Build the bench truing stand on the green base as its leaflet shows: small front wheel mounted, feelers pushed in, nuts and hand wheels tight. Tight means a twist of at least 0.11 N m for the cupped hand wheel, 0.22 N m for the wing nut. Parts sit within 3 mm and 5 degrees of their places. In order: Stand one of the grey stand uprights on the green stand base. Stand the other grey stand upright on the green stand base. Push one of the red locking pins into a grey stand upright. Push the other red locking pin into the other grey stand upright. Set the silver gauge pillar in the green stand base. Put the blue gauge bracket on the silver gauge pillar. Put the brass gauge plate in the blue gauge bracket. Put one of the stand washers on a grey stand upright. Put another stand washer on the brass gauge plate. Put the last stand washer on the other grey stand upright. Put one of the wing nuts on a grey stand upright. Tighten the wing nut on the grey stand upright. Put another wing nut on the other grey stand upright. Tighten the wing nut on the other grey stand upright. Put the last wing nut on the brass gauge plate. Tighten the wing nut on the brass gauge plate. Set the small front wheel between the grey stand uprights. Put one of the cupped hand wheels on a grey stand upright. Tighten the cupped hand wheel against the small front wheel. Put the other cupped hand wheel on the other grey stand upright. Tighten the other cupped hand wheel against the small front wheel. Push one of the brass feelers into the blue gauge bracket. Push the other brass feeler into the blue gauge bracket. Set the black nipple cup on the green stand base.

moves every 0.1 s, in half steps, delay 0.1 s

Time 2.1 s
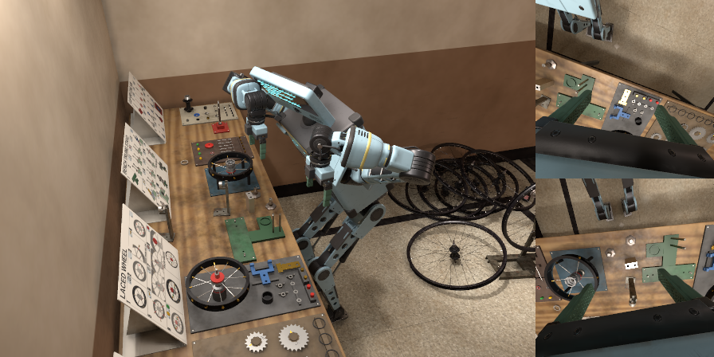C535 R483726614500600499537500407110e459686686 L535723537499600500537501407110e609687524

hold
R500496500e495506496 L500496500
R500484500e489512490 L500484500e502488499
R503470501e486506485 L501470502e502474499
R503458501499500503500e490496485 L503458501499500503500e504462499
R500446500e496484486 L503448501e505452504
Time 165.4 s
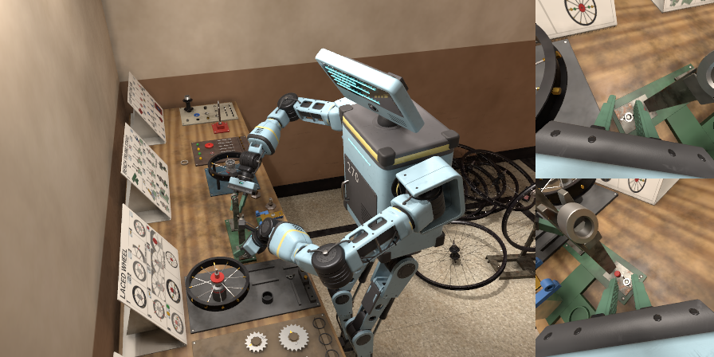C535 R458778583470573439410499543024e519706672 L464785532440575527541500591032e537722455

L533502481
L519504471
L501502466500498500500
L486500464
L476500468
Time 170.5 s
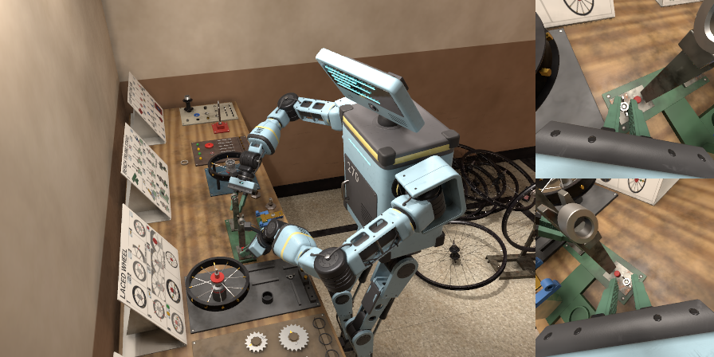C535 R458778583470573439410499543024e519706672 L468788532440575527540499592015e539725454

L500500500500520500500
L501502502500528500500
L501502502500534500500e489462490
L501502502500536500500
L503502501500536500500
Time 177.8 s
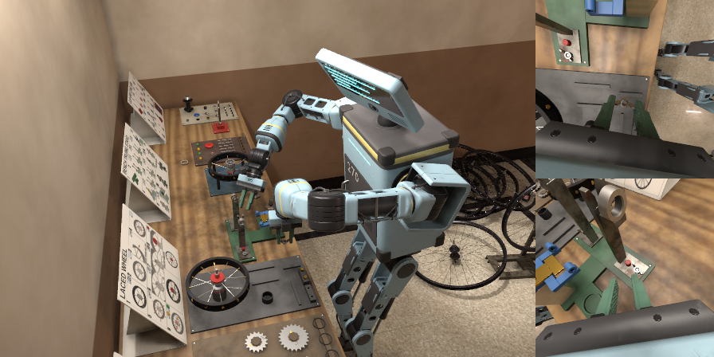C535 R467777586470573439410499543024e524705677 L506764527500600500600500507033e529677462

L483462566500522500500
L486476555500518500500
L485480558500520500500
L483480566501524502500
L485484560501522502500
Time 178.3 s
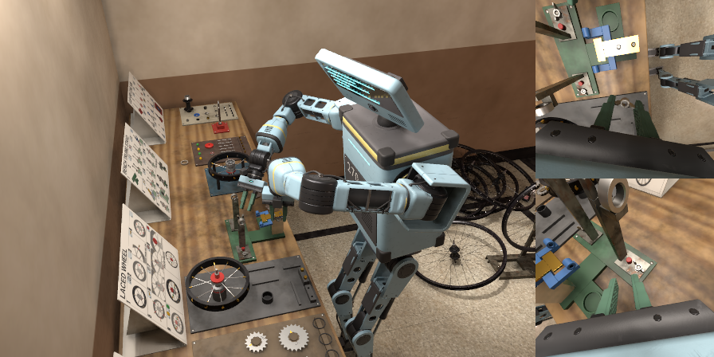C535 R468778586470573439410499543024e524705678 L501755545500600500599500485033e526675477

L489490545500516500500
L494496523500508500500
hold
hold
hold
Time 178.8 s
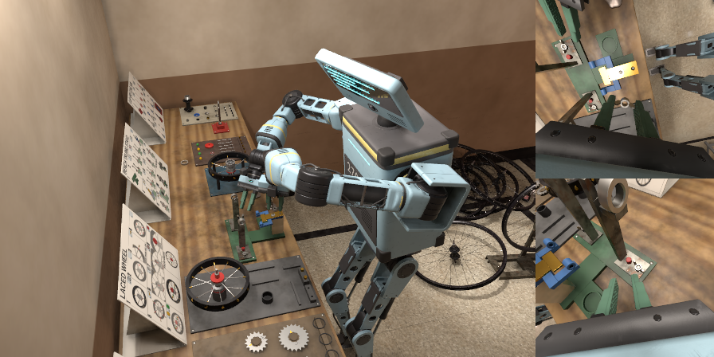C535 R468778586470573439410499543024e524705678 L499752555500600500596500472033e524676486

hold
B500495500
B499487500
B499479500
B499477499
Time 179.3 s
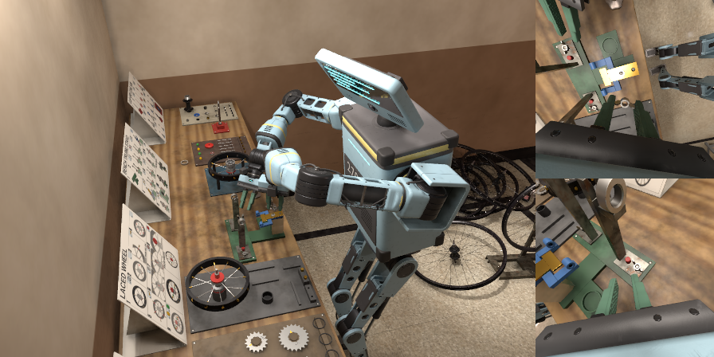C535 R468778587470574439410499543024e524705680 L498752556500600501596500473033e524676488

B499480499
B499488500
hold
hold
hold
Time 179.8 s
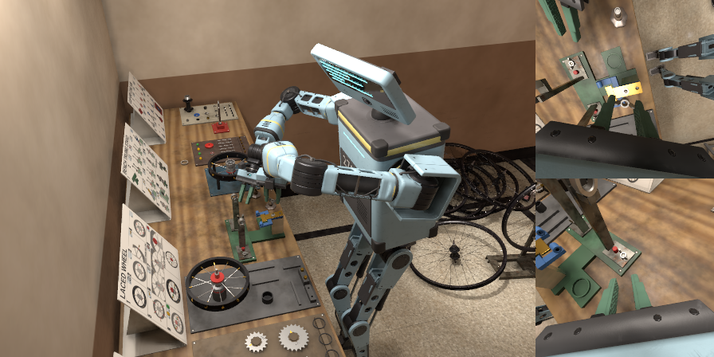C535 R466778597470573439410499543024e522705688 L496752566500600500596500473033e522676497

hold
hold
hold
hold
hold
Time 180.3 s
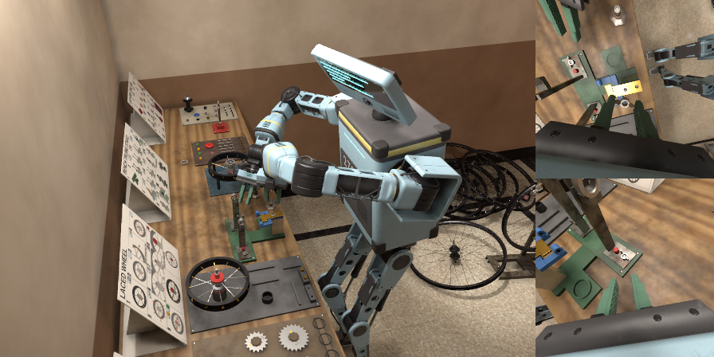C535 R466778596470573439410499543024e522705688 L497752565500600500596500473033e522676496

L500508500
L500518500
L500520500
L499518498
L501520497
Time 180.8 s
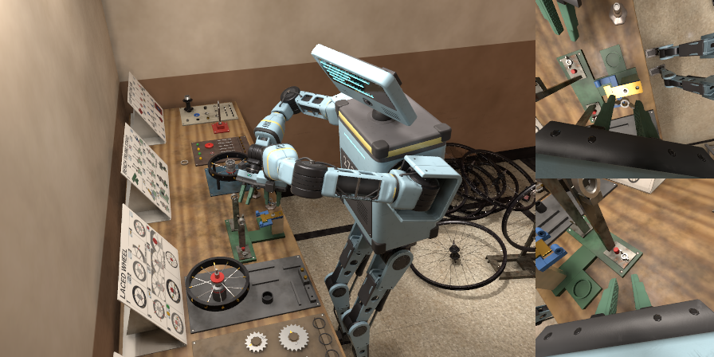C535 R466778596470573439410499543024e522705688 L497755565500600500596500473033e522678496

L502524499
L501524502
L498522501500502500500
L500518500
L500510500
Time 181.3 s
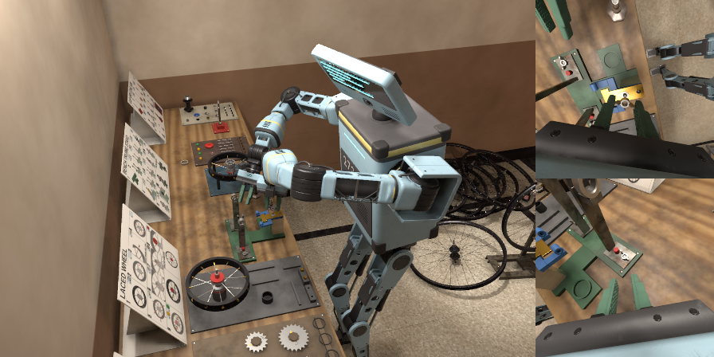C535 R466778596470573439410499543024e522705688 L497761565500600500596500472033e522681497

L500504500
hold
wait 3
L500502500
L500506500499498503500
L500510500
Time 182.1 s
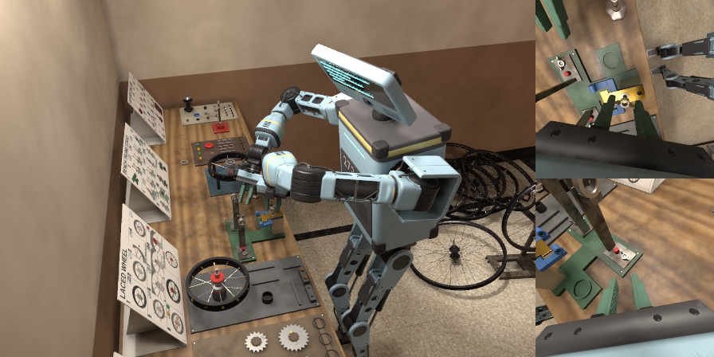C535 R466778596470573439410499543024e522705688 L497763565500600500596500472033e521682497

L500510500499500503500
L502510499
L502510499
L500510500
L500508500
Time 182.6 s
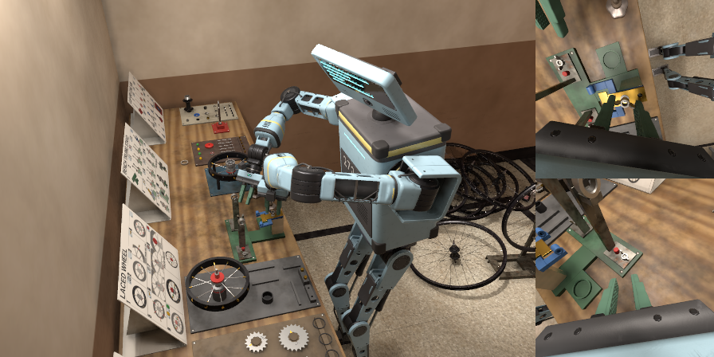C535 R466778596470573439410499543024e522705688 L497765565498600500596502473033e521683497

L500508500
L500500500
hold
hold
hold
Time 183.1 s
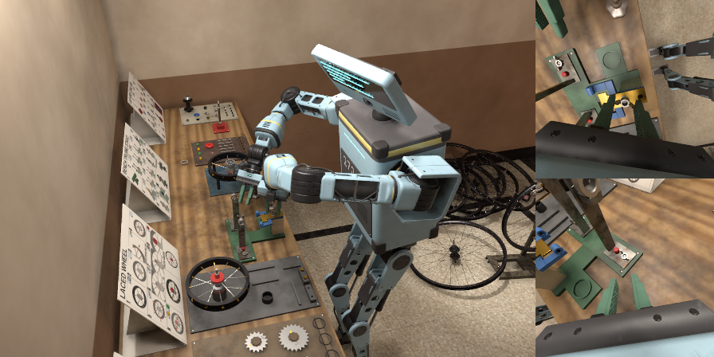C535 R466778596470573439410499543024e522705688 L497766565498600500596501473033e521684498

hold
hold
L500500500500500500512
hold
hold
hold
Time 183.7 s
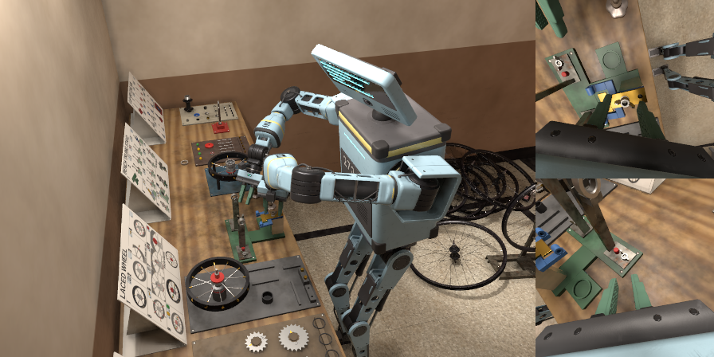C535 R466778596470573439410499543024e522705688 L497766565498600500596501473045e521684498

L499500498500492500500
L499500498500468500500
L499500498501444502500
L500500500501424502500
L500500500500416500500
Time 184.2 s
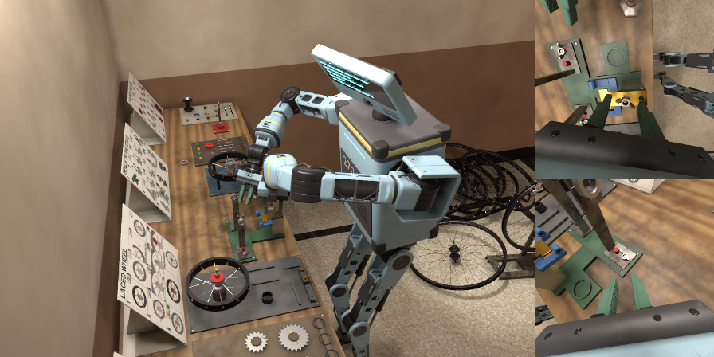C535 R466778596470573439410499543024e522705688 L497766564498600499600502495045e521683498

L500500500502412499500
L500500500502412499500e503486508
L501500497500416500500
L500500500500430500500
L500500500500462500500
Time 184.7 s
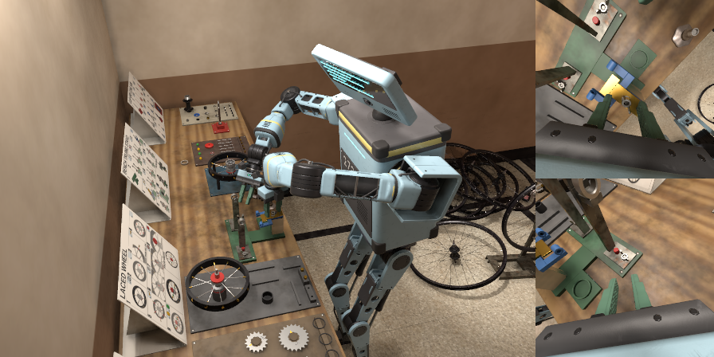C535 R466778596470573439410499543024e522705688 L497766564499600498573502568045e522680500

L500500500
hold
L500500500500500500500
L500500500
hold
L500500500500500500488
L499498498
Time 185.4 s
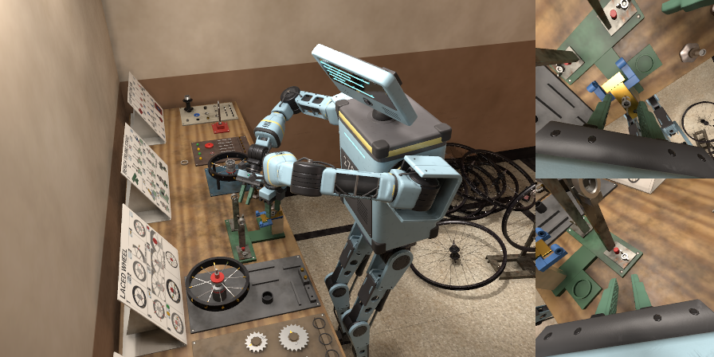C535 R466778596470573439410499543024e522705688 L497766564499600498560502580045e522680500

L498498497
L497496495502500499500
L497496495
L498498497502500499500
L504498492
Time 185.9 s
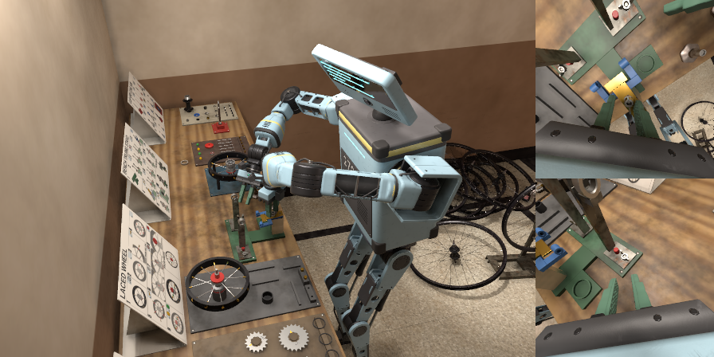C535 R466778596470573439410499543024e522705688 L496765563500600499560501580033e522680499

L518498476
L520500461
L498500456
L474500467
L461502485
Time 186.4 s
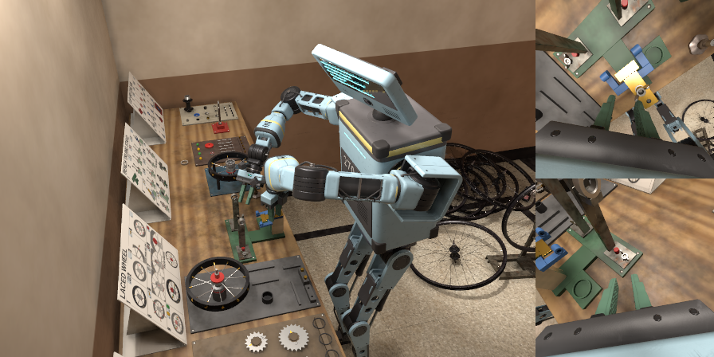C535 R466778596470573439410499543024e522705688 L498765557500600500560500580033e523678492

L460502505
L464500521
L469500530
L480500535
L495502537
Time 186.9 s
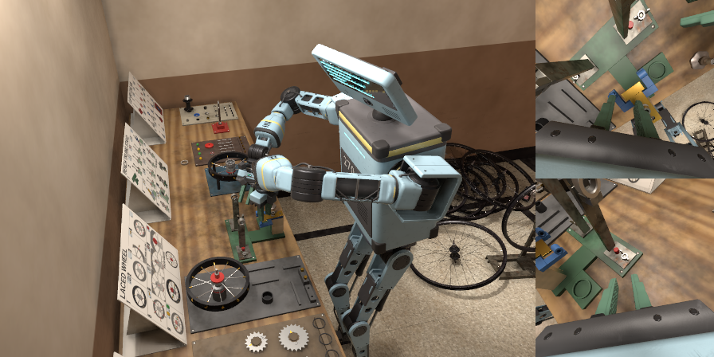C535 R466778596470573439410499543024e522705688 L489765558500600499560500580032e522682496

L517500537501500502500
L533500529
L542500509
L541500493
L538500478
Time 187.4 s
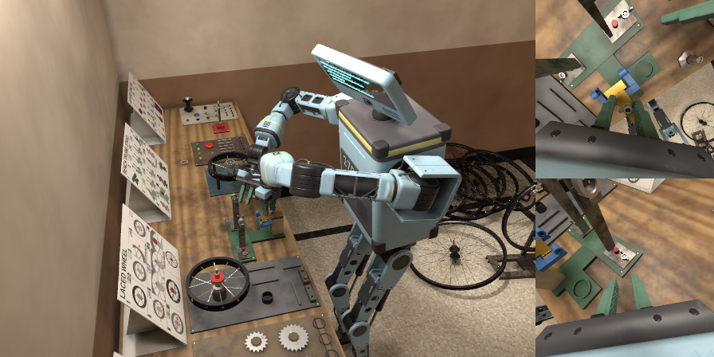C535 R466778596470573439410499543024e522705688 L494765565499600499561501580032e522681501

L531500468
L515500461
L499500462
L481500464e502494477
L466500474
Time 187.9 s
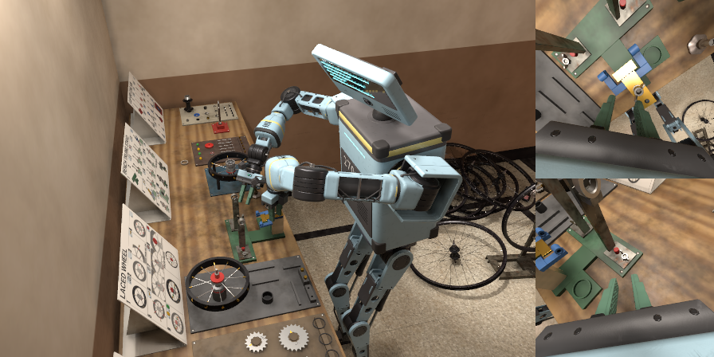C535 R466778596470573439410499543024e522705688 L498765557499600500561501579033e522679492

L461500495
L460500516
L464500529
L473500535
L490502535
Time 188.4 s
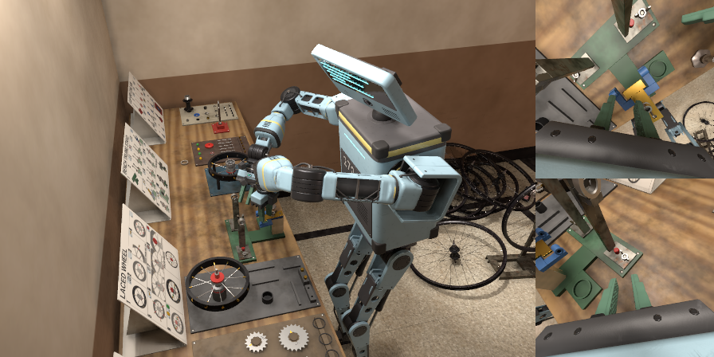C535 R466778596470573439410499543024e522705688 L489765558500600499561501580032e522681495

L508502538
L525500534
L536500522
L539500501
L540500481
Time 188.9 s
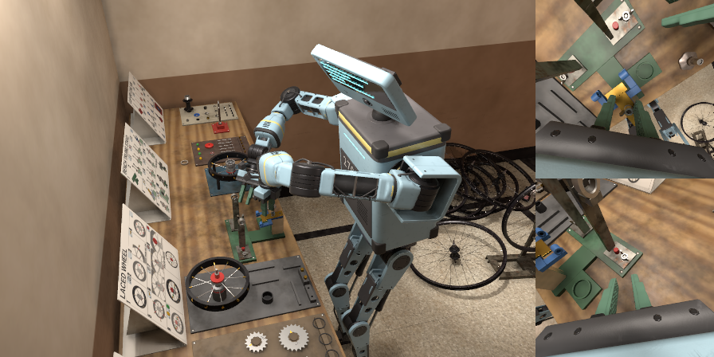C535 R466778596470573439410499543024e522705688 L493765566499600499561501580032e521682501

L536500471
L527500465
L506500462
L488502463
L472502468
